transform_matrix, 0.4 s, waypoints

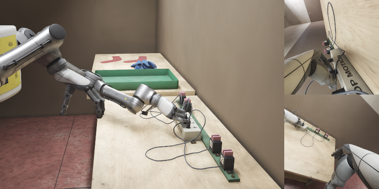R 510 -235 250, 0 0 -100, 100 0 0, 104, tips 9 -10 133, 25 112 135, 7 113 135, -11 113 131. L 846 214 68, 87 25 -43, -29 96 -3, 1, tips 18 -38 122, 19 -62 123, 7 -49 67, -11 -47 59. Base. Camera 832 -1175 599, -13 95 -29, 99 13 0
right matrix: -0.001 1.000 -0.002 0.510 1.000 0.001 0.000 -0.235 0.000 -0.002 -1.000 0.250; gripper: 0.104; thumb: 0.009 -0.010 0.133; index: 0.025 0.112 0.135; middle: 0.007 0.113 0.135; ring: -0.011 0.113 0.131
left matrix: -0.400 -0.294 0.868 0.846 -0.150 0.955 0.255 0.214 -0.904 -0.028 -0.426 0.068; gripper: 0.001; thumb: 0.018 -0.038 0.122; index: 0.019 -0.062 0.123; middle: 0.007 -0.049 0.067; ring: -0.011 -0.047 0.059
base: 0.000 0.000 0.000

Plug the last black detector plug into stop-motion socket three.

right matrix: -0.001 1.000 -0.002 0.510 1.000 0.001 0.001 -0.235 0.001 -0.002 -1.000 0.250
left matrix: -0.400 -0.294 0.868 0.843 -0.150 0.955 0.255 0.212 -0.904 -0.028 -0.426 0.068; gripper: 0.011; thumb: 0.016 -0.031 0.122; index: 0.018 -0.071 0.124; middle: 0.007 -0.048 0.076; ring: -0.011 -0.044 0.070
